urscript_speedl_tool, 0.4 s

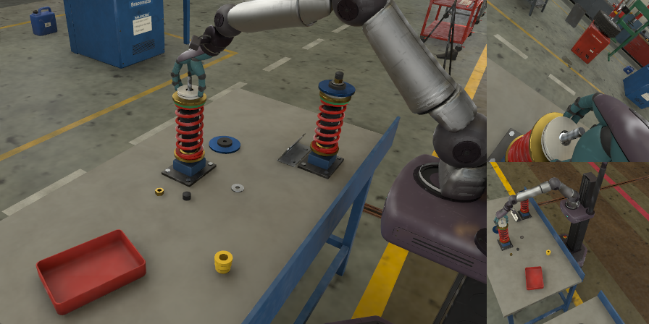R -115 485 1095, 0 100 0, -84 0 55, 60, tips 15 10 124, 24 84 125, 7 84 125, -10 43 56, -22 42 51. Base. Camera 1502, 4 55 84, 100 -7 0

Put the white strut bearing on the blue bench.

speedl(in_tool([-0.002, -0.001, -0.122, 0.00, 0.00, 0.00]), a=5)
rq_move(135)
set_thumb([0.000, 0.000, 0.000])
set_index([0.000, 0.000, 0.000])
set_middle([0.000, 0.000, 0.000])
set_ring([0.000, 0.000, 0.000])
set_little([0.000, 0.000, 0.000])
set_base([0.000, 0.000, 0.000])
